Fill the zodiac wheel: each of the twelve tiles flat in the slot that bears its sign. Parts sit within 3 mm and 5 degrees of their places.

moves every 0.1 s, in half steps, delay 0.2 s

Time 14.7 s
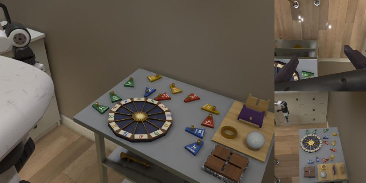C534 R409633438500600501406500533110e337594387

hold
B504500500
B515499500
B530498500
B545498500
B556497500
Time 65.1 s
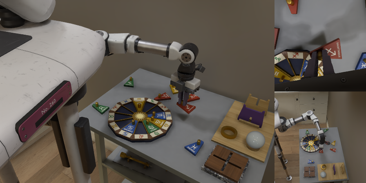C534 R549661466502600499579498439012e463606492

R421508508498408501500
R420510509498406501500
R422510509498408501500
R434508508500422503500
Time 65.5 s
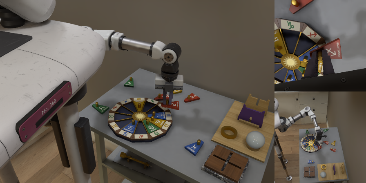C534 R533662468501600500600499499012e448603495

R450508505501442502500
R468506503500462500500
R481504502500478500500
R491502502498488501500e491506502
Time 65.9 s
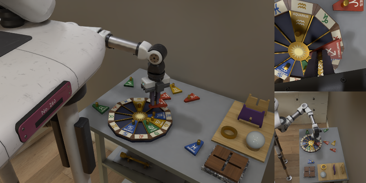C534 R521664469501600500589499546012e434598494

R496502501
R500500500500498500500
R500500500
hold
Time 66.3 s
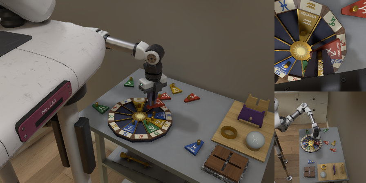C534 R519665470500600499585500553012e432599494

hold
R500524500
R500544500
R500544500
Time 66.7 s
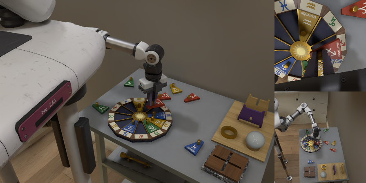C534 R519665470501600500584500554012e432599494

R500524500
R500516500
R499516498
R500512500
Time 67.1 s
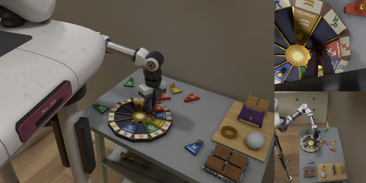C534 R519672470501600500584500554012e432602495

hold
hold
hold
R500500500500500500516
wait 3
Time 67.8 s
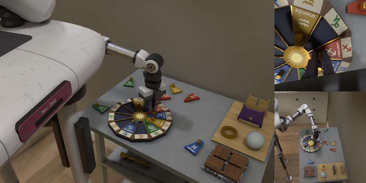C534 R519674470501600500584500554012e433603495

hold
hold
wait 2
R500480500
R500460503
